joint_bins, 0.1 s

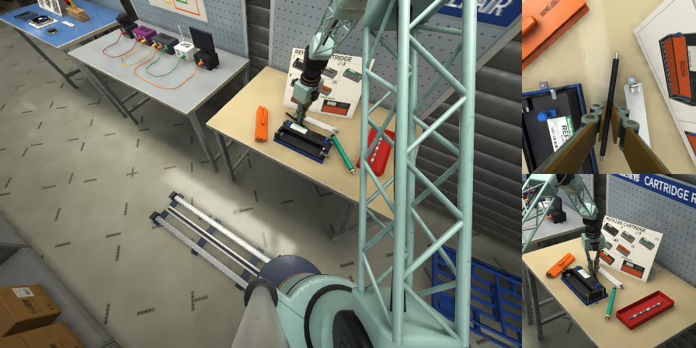R joints -31 55 86 0 38 -41, 792 455 28, 0 0 -100, 95 -30 0, 11. Torso joints 148. Camera 36 245 759, 41 25 -88, 53 -85 0

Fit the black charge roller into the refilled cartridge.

128 124 128 128 132 128 0 128
